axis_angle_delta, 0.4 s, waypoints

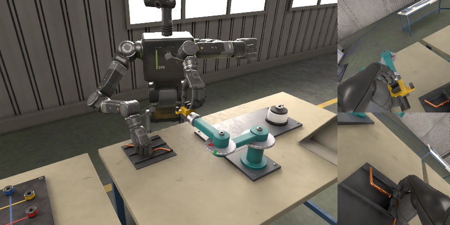R 535 -158 11, 0 0 -100, 91 41 0, 0, tips 18 37 105, 19 53 108, 6 45 63, -10 43 56, -22 42 51. L 521 30 253, 10 -22 -97, -92 -40 0, 48, tips 15 -15 124, 21 -78 125, 4 -78 126, -13 -79 122, -27 -81 109. Base. Camera 1459 -149 731, -87 9 -48, 11 99 -1

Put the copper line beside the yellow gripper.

right position: 0.0 0.0 2.5; rotation: -0.96 0.12 0.24 0.1; gripper: 0.0; thumb: 0.2 1.8 -1.2; index: 0.4 -1.7 -1.4; middle: 0.0 0.0 0.0; ring: 0.0 0.0 0.0; little: 0.0 0.0 0.0
left position: -0.9 1.1 4.0; gripper: 4.7; thumb: 0.0 0.0 0.0; index: 0.0 0.0 0.0; middle: -0.1 0.0 0.0; ring: 0.0 0.0 0.0; little: 0.0 0.0 0.0
base: 0.0 0.0 0.0
